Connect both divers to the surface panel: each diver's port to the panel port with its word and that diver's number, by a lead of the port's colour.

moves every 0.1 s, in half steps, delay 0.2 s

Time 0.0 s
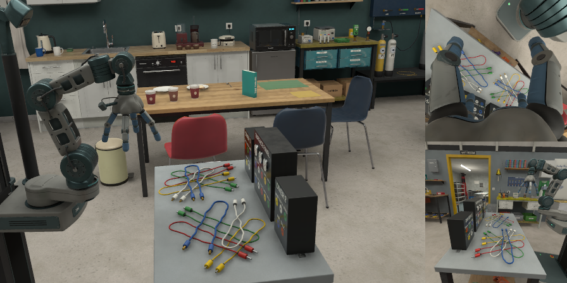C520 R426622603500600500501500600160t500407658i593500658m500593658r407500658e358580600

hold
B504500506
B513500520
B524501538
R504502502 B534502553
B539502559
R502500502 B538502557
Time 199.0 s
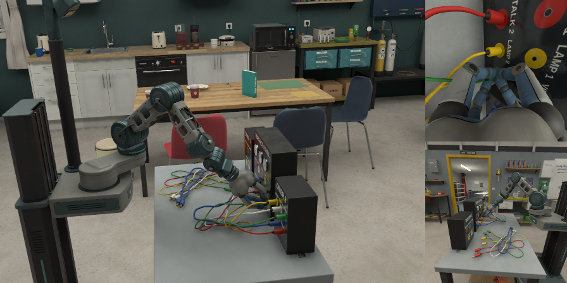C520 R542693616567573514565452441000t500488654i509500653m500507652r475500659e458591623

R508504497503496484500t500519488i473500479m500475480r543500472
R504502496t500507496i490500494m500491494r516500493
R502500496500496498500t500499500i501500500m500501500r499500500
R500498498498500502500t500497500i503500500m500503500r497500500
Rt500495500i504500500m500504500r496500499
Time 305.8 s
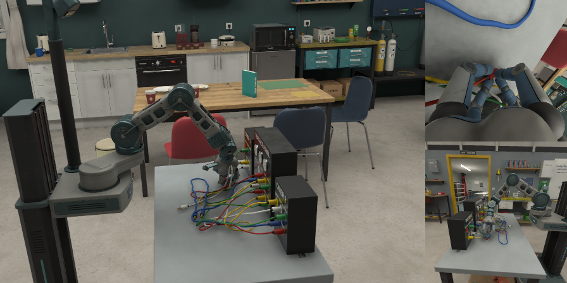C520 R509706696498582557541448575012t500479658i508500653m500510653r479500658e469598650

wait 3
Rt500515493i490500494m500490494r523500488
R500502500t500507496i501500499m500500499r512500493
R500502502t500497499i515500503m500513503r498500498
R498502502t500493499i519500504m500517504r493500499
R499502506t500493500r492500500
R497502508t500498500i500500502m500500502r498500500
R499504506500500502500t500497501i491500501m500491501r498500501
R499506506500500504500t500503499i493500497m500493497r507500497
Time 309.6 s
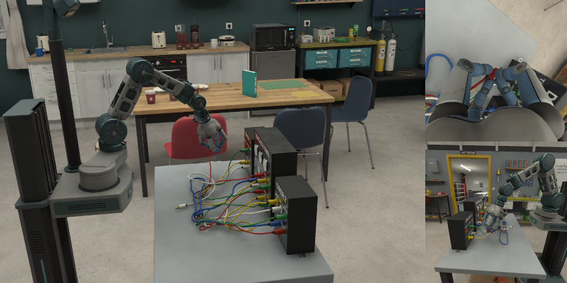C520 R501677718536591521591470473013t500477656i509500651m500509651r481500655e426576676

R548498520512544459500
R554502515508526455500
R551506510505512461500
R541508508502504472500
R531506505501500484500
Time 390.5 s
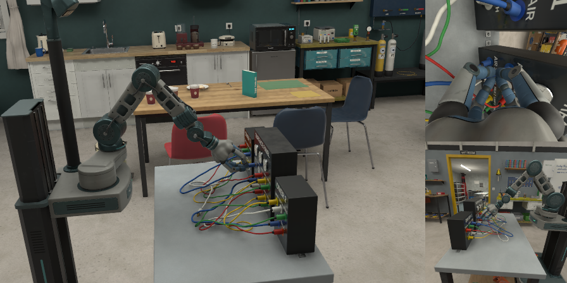C520 R528679667574566514559447439004t500487656i509500659m500510658r486500657e436581658

R545496508499526494500
R537500507500532496500t500528480
R539502505500518496500
R538504499500498496500i454500457
R536504495502488496500
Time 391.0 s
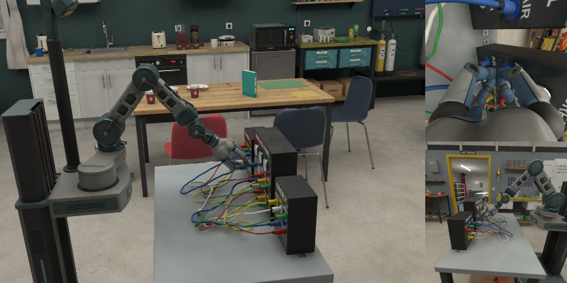C520 R529678668575566505552447433001t500488655i508500658m500508657r489500656e435581663

R532504495502488496500
R532504497500494496500
R532504499500498496500
hold
hold
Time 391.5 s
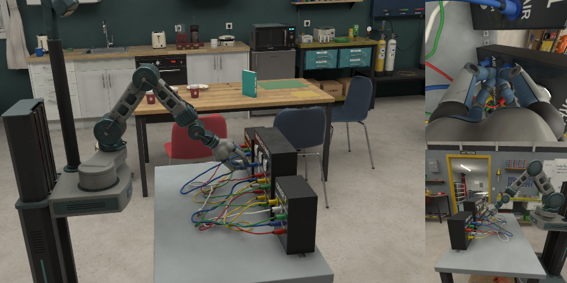C520 R529679668575565510555447436001t500488655i508500658m500508657r488500656e435580661

hold
R518502498t500527481i455500458m500455458r541500464
R506500499t500518488i467500472m500467472r531500476
R500500500t500499498i495500492m500495492r506500494
R496498498t500486502i517500499m500517499r486500501
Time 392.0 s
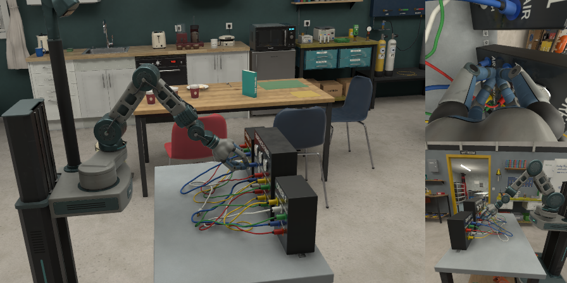C520 R529678668575565510555446436001t500488655i508500658m500508657r488500656e435580660

R490492495t500483503i521500500m500520501r483500502
R480484496498500502500t500483503m500519502r483500502
R469476495497500514500t500491502i510500502m500510502r490500502
R459470492497502530500t500499500r497500500
R444468479496510545500i500500501m500500501r501500500
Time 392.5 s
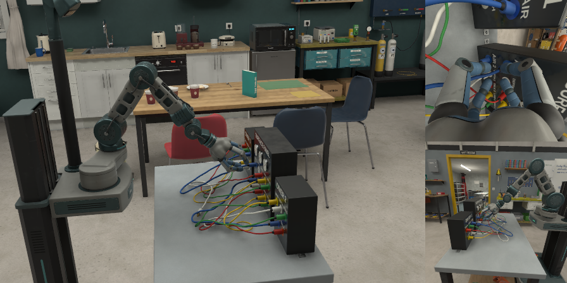C520 R525676667575566509555446436037t500471657i527500657m500527657r472500657e432578660

R431468468497520553500i499500500m500499500r502500500
R430478460502538550500
R436488458506554542500t500501500
R444498459507564534500
R450502462506568528500
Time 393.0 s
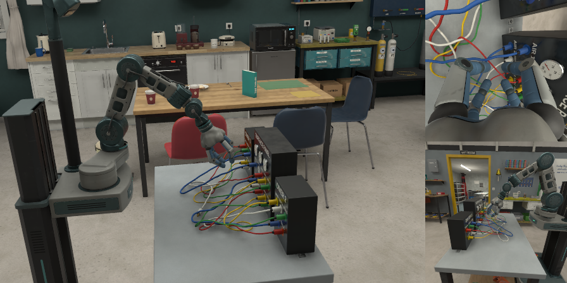C520 R510670661548588500561467428038t500471657i528500658m500528658r472500658e420571661

R454508462504570522500
R456512462501572516500
R459514464499574512500
R463516465495574508500e517516509
R465520465490572505500
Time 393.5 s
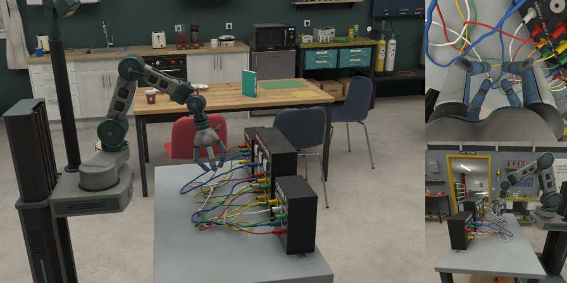C520 R495672649520596483506481402037t500472657i528500658m500528658r472500658e421570662

R465522465488572501500
R465526465486570499500
R467530465482570498500
R467536465477568494500
R467542465473564492500
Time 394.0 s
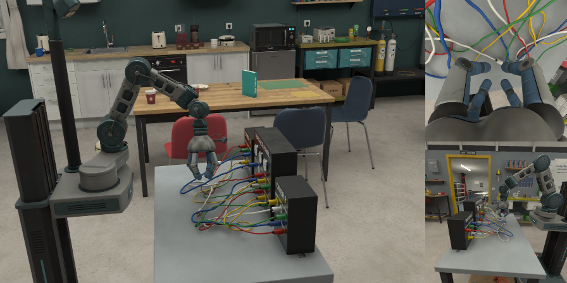C520 R485678639500594467445472421037t500472657i528500658m500528658r472500658e426574664

R469550467469554495500
R475556470470542497500
R484554479474524500500
R489546489482508504500
R496530496490500505500
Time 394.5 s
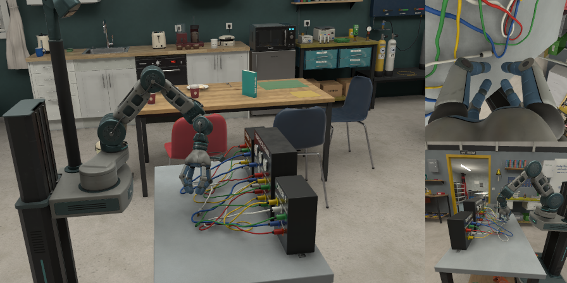C520 R477690630484584448415461465037t500472657i528500658m500528658r472500658e439584668

R498514498
hold
R500500500
hold
hold
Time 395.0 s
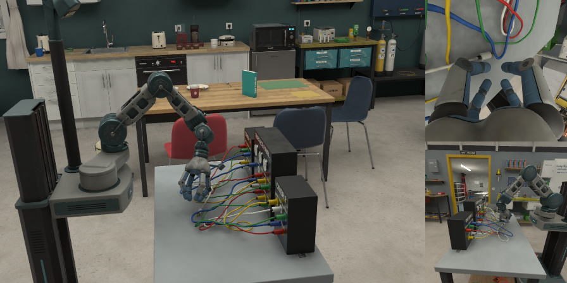C520 R476695629481580443415457469037t500472657i528500658m500528658r472500658e445590671

R516504497504500498500
R532510495508500497500
R536524493510498497500
R530538495508498497500
R518540494
R508534495e512526499
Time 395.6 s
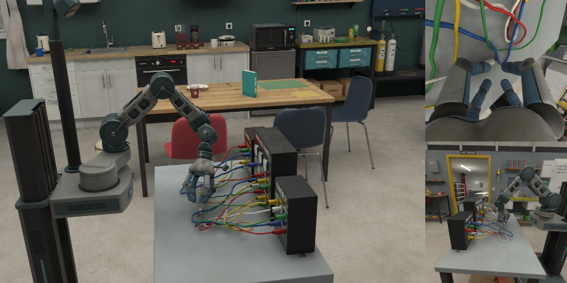C520 R480697628482582446415459467037t500472657i528500658m500528658r472500658e448591669

R499522492
R495512490
R495508484
R494504482498500500500
R495504484494500503500
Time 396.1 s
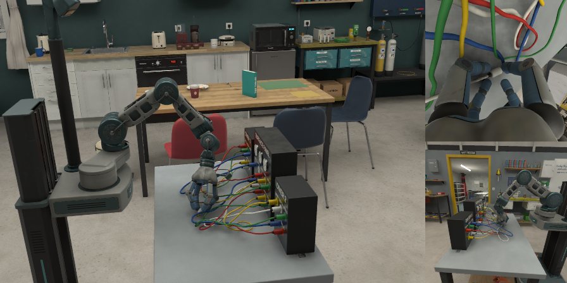C520 R483705627483584448415461466037t500472657i528500658m500528658r472500658e452596668

R497504488490500503500t500505501i494500500m500494500r505500501
R498506496488500503500t500510501i488500500m500488500r511500501
R500508502486500505500t500510501
R500508504486500505500t500506497i490500496m500491496r509500496
R500510504486500505500t500515493i480500490m500483491r521500490
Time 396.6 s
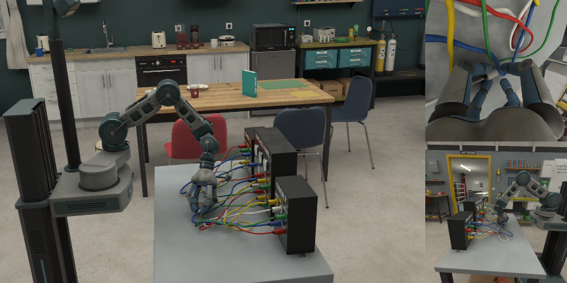C520 R482706624482580443415458468028t500477658i524500658m500524658r477500658e454598668

R500512502488500505500t500520489i474500485m500478487r528500484
R500510502490498505500t500519491i478500488m500482490r527500486
R500510500494498503500
hold
hold
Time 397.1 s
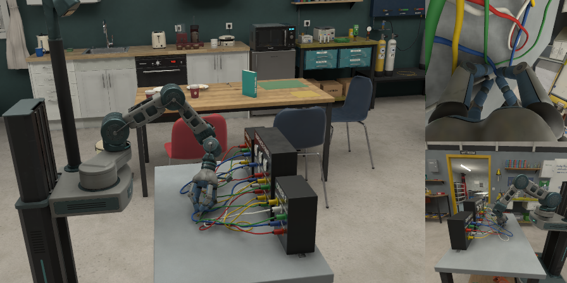C520 R482706625479573435417451473013t500479658i514500655m500511654r479500658e457604674

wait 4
R500508498t500517493i483500491m500487493r525500488
R500506498t500511496i492500496m500495498r515500493
R498504500498500500500t500504499i502500501m500505502r505500498
R496502504496500502500t500501499i506500502m500509503r501500499
R493502511494498503500i507500502m500511504
R489502517494496503500
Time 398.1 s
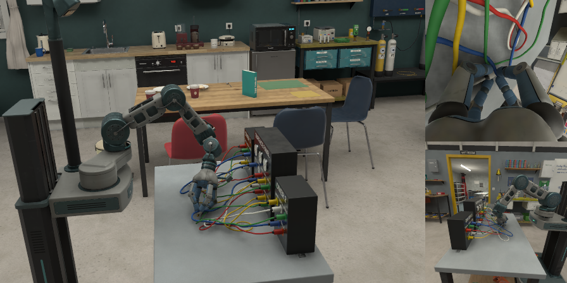C520 R482706625479571433417451474014t500478658i515500656m500511654r478500658e457605674

R486502523492492503500t500504499i504500501m500503502r503500499
R484502526492490503500i501500500m500501500
R484502524494492503500t500505498i499500499m500499499r504500498
R486502519498496502500i498500499m500499499r505500498
R489502515t500505498
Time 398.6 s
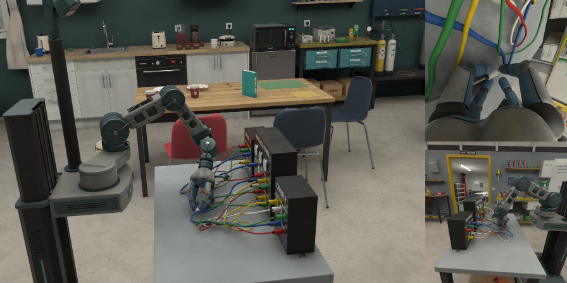C520 R479705629482567428419448472024t500478659i522500658m500521658r478500658e455607680

R495502510500498500500t500506498r506500498
R496502504
hold
Rt500507497r507500498
hold
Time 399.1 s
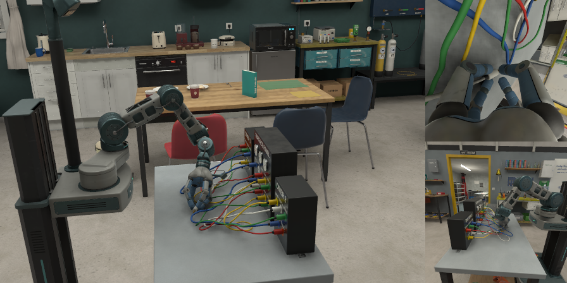C520 R478706632483566427420447471023t500478658i521500657m500520657r478500658e453607682

Rt500505498i495500500m500496500r504500498
R498506500498500502500t500503499r502500499
R500508502496500502500i498500500m500498500
R500510502t500508497i494500497m500494497r511500496
Rt500514494i486500492m500486492r520500491
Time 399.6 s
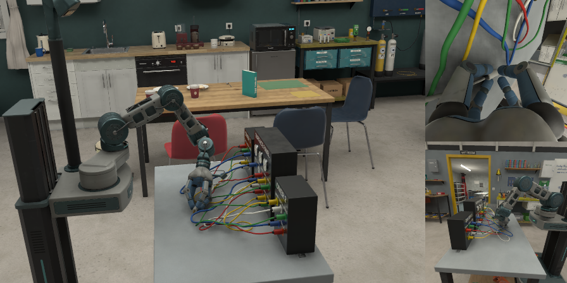C520 R478706632482565426420447472020t500478658i517500657m500517657r478500658e453607683

Rt500518491i480500488m500480488r526500487
Ri485500490m500485490
Ri488500492m500488492
R500508500m500488493
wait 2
R500494498502500500500t500519490i485500491m500485491r528500485
R500478498506500499500i485500490m500485490r528500484
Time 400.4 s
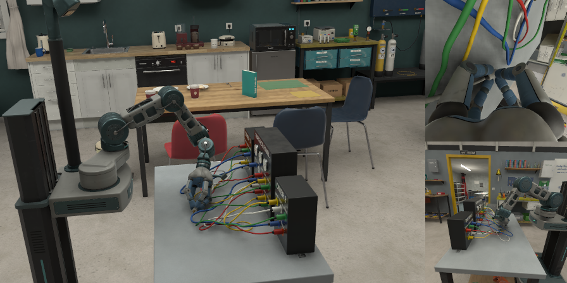C520 R478706632482565426420446473011t500479658i509500653m500510653r479500657e454608683

R500454498508500497500
R502436500510496497500m500485490r529500483
R510424503512482499500
R517420507516466503500
R521428510514450505500
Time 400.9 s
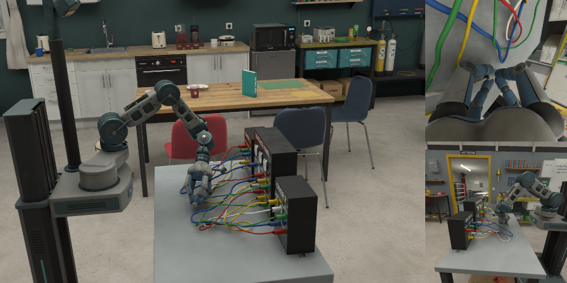C520 R478698632484569429420449469011t500479658i509500653m500509653r479500658e449599681

R525440512512438505500
R527454514510430505500
R527462514509428505500
R529470513506428503500
R531476515504428504500e437470467
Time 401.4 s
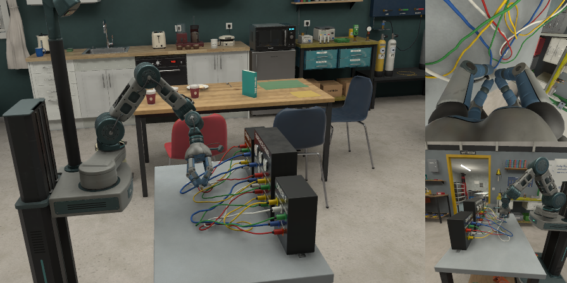C520 R485681635513577438447453430011t500479658i509500653m500509653r479500658e430580675

R531480515504428502500e444472463
R533482515504428500500e454474462
R539484515502428498500
R542488516502428498500
R548492520500428496500
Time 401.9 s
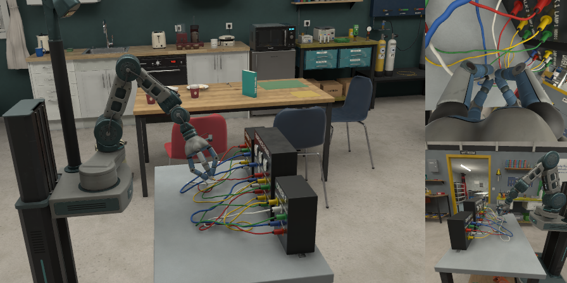C520 R493675639543580458497455411011t500479658i509500653m500509653r479500658e415571666

R556494521499430492500
R571498526501436486500
R583504531502446482500
R589512530504466482500
R583518531506486481500
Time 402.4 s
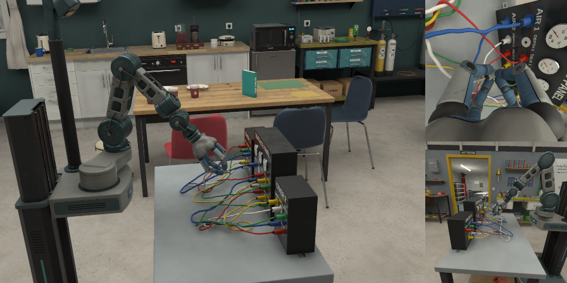C520 R508672646565576496552452429011t500479658i509500653m500509653r479500658e418569657

R566520524505496484500
R548516518505498488500
R533510509503500494500
R524506504
R516502503
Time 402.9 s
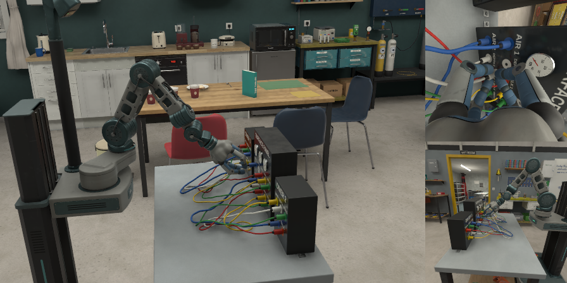C520 R528675654575565509555446436011t500479658i509500653m500509653r479500658e436575652

R508502501
R504500500
hold
hold
hold
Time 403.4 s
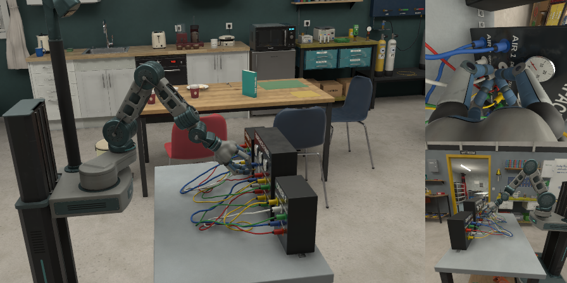C520 R532676654576564510554446436011t500479658i509500653m500509653r479500658e439576652

R510500503499498508500t500527484i475500481m500475481r539500473
R518500504499500514500t500531480i470500475m500470475r544500467
R518500502499500510500i469500475m500470475r544500466
R512500503m500470475r544500466
R510500501500500502500
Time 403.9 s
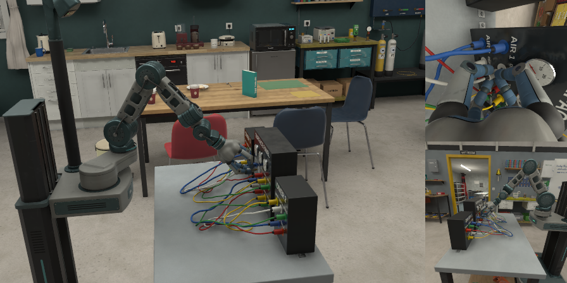C520 R534676655572569510558449436009t500480657i508500652m500508652r480500658e440576652

R512498501
R512498501498500504500
R512496501499500506500
hold
hold
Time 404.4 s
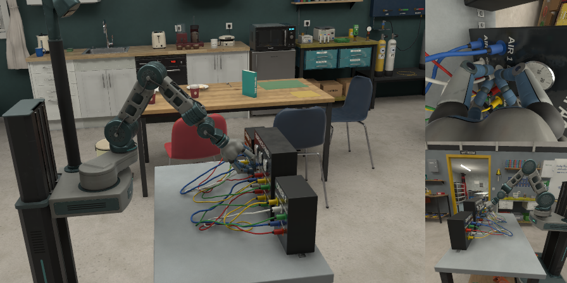C520 R536676655569571509559450437009t500480657i508500652m500508652r480500658e442577653

hold
R512498499498494504500t500532479i468500472m500468473r546500463
R518496498499490508500t500533478m500467471r547500462
R518498502501502506500i467500471
R513498507500516498500
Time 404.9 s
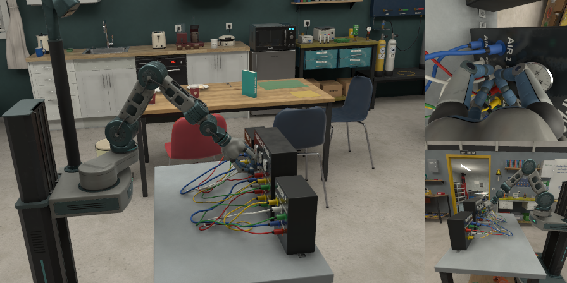C520 R537675655567573510561452438009t500480657i508500652m500508652r480500657e442577653

R510502505501510488500
R508504501502496482500t500526485i474500480m500474480r538500474
R506502497501494490500t500509496i490500494m500491494r514500493
R504500500500498500500t500499500i501500500m500501500r499500500
R504500500t500497500i503500500m500503500r497500500
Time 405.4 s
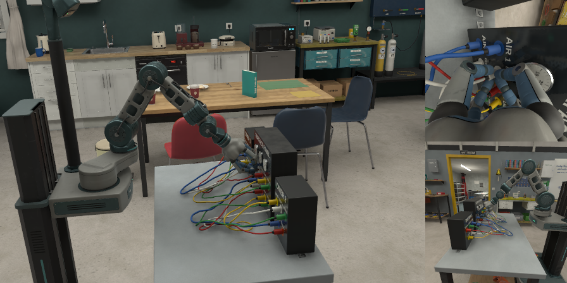C520 R537676655570571509559450436009t500480657i508500652m500508652r479500658e443577653

Rt500496500i504500500m500504500r496500500
R500498500t500495499i510500502m500509502r496500499
R498494500t500495499i512500503m500511503
R496484500500500498500t500498500i515500505m500511504
R492476499500500496500t500503500i505500504m500502503r505500500
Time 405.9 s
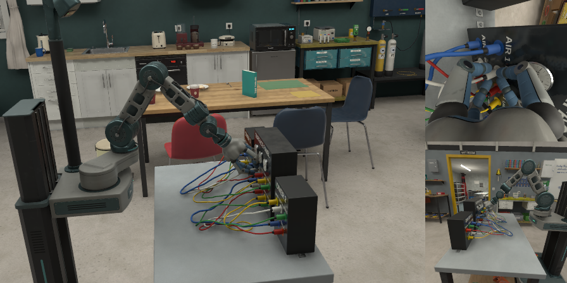C520 R538676655569572509559451436020t500475657i513500653m500514653r474500658e443577653

R480476496501500492500m500500502r505500500
R467486493501500490500t500504500i499500502m500497501e462492501
R459506494503500490500t500504500i496500500m500496500r505500500
R459522496501500490500t500504500i495500500m500495500r505500500
R474536496t500504500i495500500m500495500r505500500
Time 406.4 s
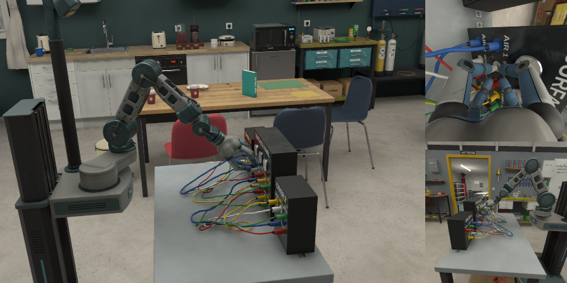C520 R533671654573568509557448436026t500476657i521500657m500521657r477500657e436575653

R488540497500500498500t500504500i495500500m500495500r505500500
R498534500t500504500i495500500m500495500r505500500
R504522500t500504500i495500500m500495500r505500500
R508512501t500504500i495500500m500495500r505500500
R508504501t500505500i495500500m500495500r505500500
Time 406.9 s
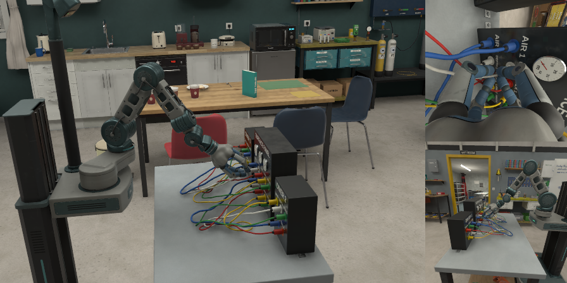C520 R528680654576564510554446436012t500482657i513500657m500514657r485500657e438577651

R510504501t500505500i494500500m500496500r501500500
R514504503t500501499i493500499m500499499r501500499
R518500502t500503498i496500498m500497498r504500498
R524498504t500515492i478500487m500478488r523500488
R530496503500496498500t500527484i463500471m500462472r539500472
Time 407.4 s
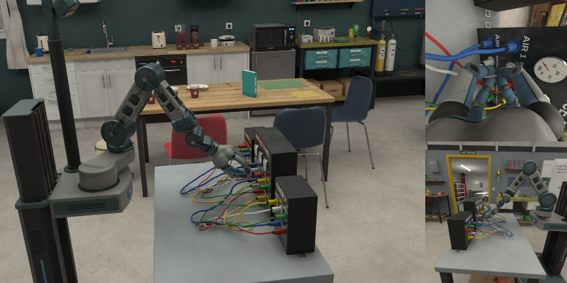C520 R528680654576565510554446436010t500483658i511500659m500512658r484500659e440578651

R536494501502492498500t500534476i453500456m500452457r548500457
R542492500502486498500t500531477r547500458
R546490502500484496500t500530478r546500459
R549490506499496494500
R549488510499510494500
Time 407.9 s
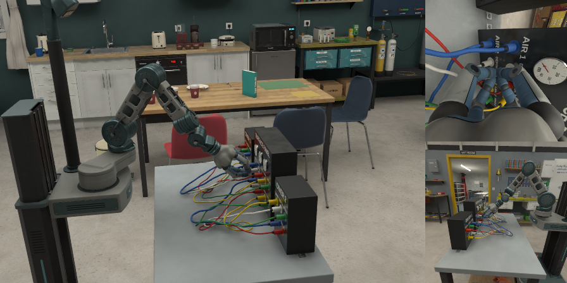C520 R529680654573566515560448439004t500488656i510500658m500511658r488500657e442578649

R547490514499524492500
R539498513499530494500
R541498508499516494500
R540500502501498494500
R538500499501488494500
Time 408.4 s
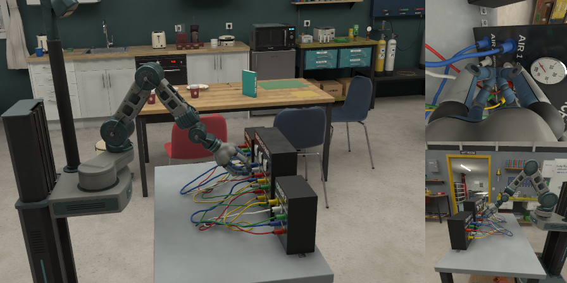C520 R530679654575566505551447433003t500489656i510500658m500511658r488500657e440578654

R536500499499486494500
R534500501500490496500
hold
hold
R518500502t500529479i454500457m500454458r545500460
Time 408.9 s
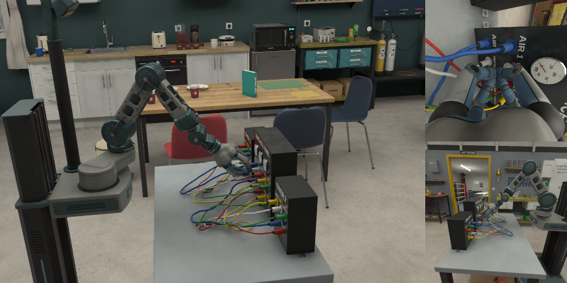C520 R531679654575566510555447436003t500489656i510500658m500511658r488500657e441578652

R504500500t500519486i465500471m500466472r534500473
R504502500t500500497i493500491m500493491r508500492
Rt500485501i515500499m500514499r487500500
R506500499t500483502i519500500m500518500r483500501
R496496498t500482504i521500502m500520502r482500502
